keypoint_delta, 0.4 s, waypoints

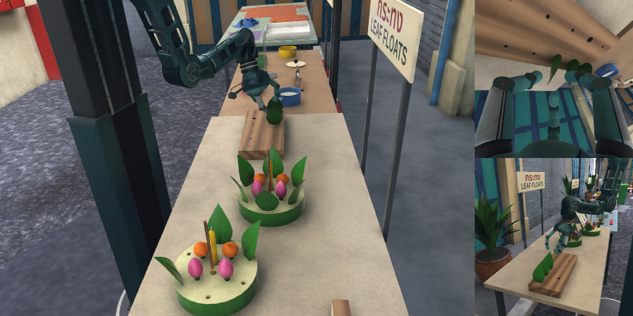R 67 494 1232, 35 86 36, 11 -42 90, 44, tips 0 -30 153, 26 15 152, -26 15 153. Base. Camera 629, -4 50 87, 100 8 0

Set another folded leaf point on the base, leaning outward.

R516535518500497508497506490t500507500i495497500m506496500 B500500500
